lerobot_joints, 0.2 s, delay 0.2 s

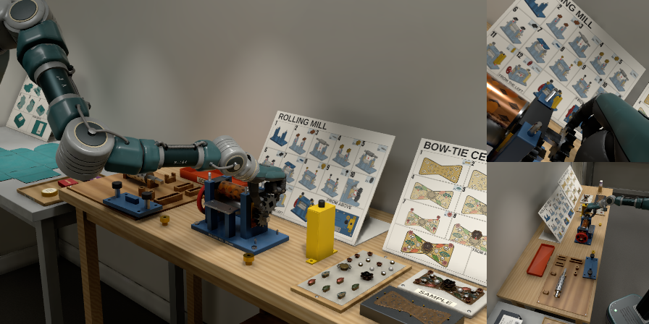R joints -44 29 56 86 71 -30 -25, 193 -682 111, 23 -18 -96, 76 -58 29, 25, tips 15 20 124, 15 73 125, 6 45 63, -10 43 56, -22 41 51. Torso joints 893. Base. Camera -1207 -813 648, 95 13 -29, 14 -99 0
{"j1.pos": -43.9, "j2.pos": 29.1, "j3.pos": 55.6, "j4.pos": 86.2, "j5.pos": 70.6, "j6.pos": -30.0, "j7.pos": -24.6, "grip.pos": 26, "thumb_x.pos": 15.5, "thumb_y.pos": 19.7, "thumb_z.pos": 123.9, "index_x.pos": 15.4, "index_y.pos": 73.1, "index_z.pos": 125.1, "middle_x.pos": 6.0, "middle_y.pos": 45.3, "middle_z.pos": 62.7, "ring_x.pos": -10.1, "ring_y.pos": 43.3, "ring_z.pos": 55.8, "little_x.pos": -21.6, "little_y.pos": 41.5, "little_z.pos": 51.3, "t1.pos": 893.0, "forward.pos": 0.0, "left.pos": 0.0, "turn_left.pos": 0.0}

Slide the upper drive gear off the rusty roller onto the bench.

{"j1.pos": -51.0, "j2.pos": 30.8, "j3.pos": 58.0, "j4.pos": 86.1, "j5.pos": 72.0, "j6.pos": -38.0, "j7.pos": -21.8, "grip.pos": 10, "thumb_x.pos": 16.0, "thumb_y.pos": 30.0, "thumb_z.pos": 122.1, "index_x.pos": 16.4, "index_y.pos": 62.0, "index_z.pos": 123.2, "middle_x.pos": 6.1, "middle_y.pos": 45.4, "middle_z.pos": 62.7, "ring_x.pos": -10.2, "ring_y.pos": 43.6, "ring_z.pos": 55.5, "little_x.pos": -21.2, "little_y.pos": 41.5, "little_z.pos": 51.4, "t1.pos": 893.0, "forward.pos": -0.1, "left.pos": 0.0, "turn_left.pos": 0.0}
